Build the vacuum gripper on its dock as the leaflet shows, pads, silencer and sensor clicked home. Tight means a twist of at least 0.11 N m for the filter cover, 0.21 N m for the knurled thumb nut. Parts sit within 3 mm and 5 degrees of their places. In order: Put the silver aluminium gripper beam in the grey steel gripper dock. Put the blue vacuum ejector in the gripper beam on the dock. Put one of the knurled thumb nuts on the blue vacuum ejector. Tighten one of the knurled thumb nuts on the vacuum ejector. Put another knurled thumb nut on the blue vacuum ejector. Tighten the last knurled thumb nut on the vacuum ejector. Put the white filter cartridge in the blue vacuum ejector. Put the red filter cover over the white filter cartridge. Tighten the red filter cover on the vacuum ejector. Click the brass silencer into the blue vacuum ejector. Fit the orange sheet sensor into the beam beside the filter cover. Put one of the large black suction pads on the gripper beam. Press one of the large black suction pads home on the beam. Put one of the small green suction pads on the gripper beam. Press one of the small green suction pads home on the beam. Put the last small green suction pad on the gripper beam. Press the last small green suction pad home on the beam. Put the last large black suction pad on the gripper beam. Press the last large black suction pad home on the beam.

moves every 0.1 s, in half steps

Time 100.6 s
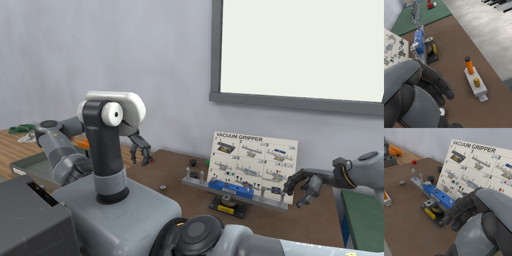C518 R577602386441581495493501600047t517515624i526578625m506579624r487540567e566564289 L432621480490595471405499530037t517480623i526427625m506427624r487460567e365566433

L416526519492464502500
L418528519492466500500
L418528519492464500500
L418530519492462500500
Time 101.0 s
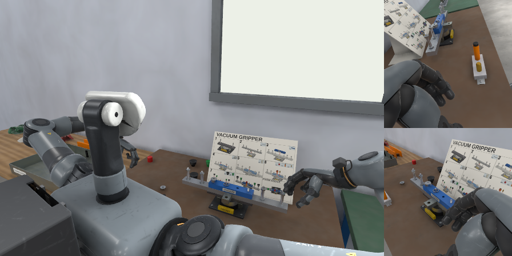C518 R577602386441581495493501600047t517515624i526578625m506579624r487540567e566564289 L414627484498593463400500503037t517480623i526427625m506427624r487460567e361562427

L417530517494464500500
L419532516493464498500
L419534516493464498500
L419536516493464498500
